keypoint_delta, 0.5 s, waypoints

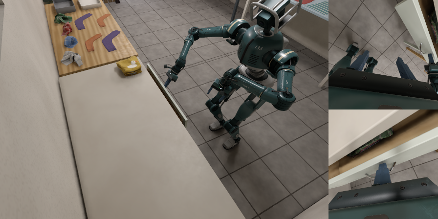R 22 1068 1130, -52 77 -37, -30 24 92, 0. L 344 935 897, -21 97 13, -82 -25 51, 78. Base. Camera 1879, 1 77 64, 100 -1 0

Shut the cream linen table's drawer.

R485501491499497495496499504 L500500500 B500500500
